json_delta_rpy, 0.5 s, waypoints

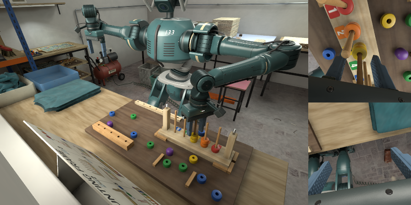R 286 -321 282, 0 0 -100, 0 -100 0, 110. L 369 348 96, 0 -1 -100, 87 -49 0, 44. Base. Camera 848 534 530, -66 -53 -52, -61 79 -3

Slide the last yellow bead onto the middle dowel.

{"right": {"position": {"x": -0.1, "y": -0.1, "z": 0.3}}, "left": {"position": {"x": 13.2, "y": 7.3, "z": 80.2}, "rotation": {"roll": 0.2, "pitch": -0.1, "yaw": 18.3}, "grip": 0.42}, "base": {"forward": 0.0, "left": -0.1, "turn_left": 0.0}}
